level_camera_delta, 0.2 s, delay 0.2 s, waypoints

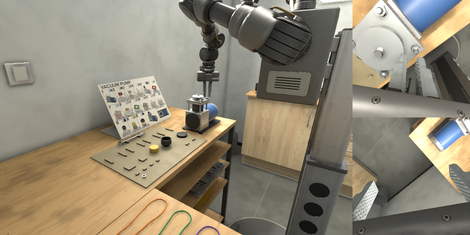R 375 -89 1176, 0 100 0, -91 0 -41, 110. L 166 240 1037, 0 100 0, 100 0 1, 14. Base. Camera 444, 0 34 94, 100 0 0

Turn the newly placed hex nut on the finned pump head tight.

R501501503500499500500 L507496504501501499510 B500500500
